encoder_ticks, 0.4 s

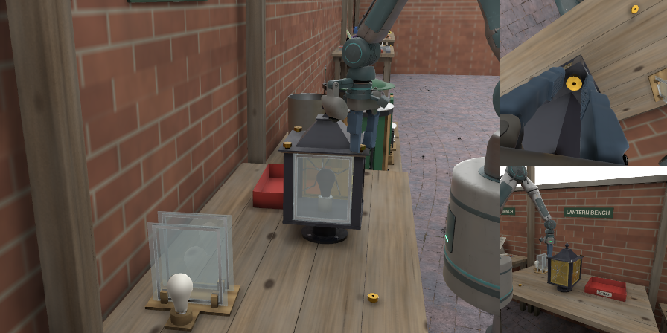R joints 21 21 127 0 32 15, 417 -151 306, 0 0 -100, 60 80 0, 32. Torso joints 301. Base. Camera 166 1273 684, 35 -89 -29, -93 -36 -1
2292,2284,3498,2051,2407,2218,32,301,0,0,2048

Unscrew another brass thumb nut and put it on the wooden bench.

2307,2294,3480,2053,2415,2837,32,301,0,0,2048
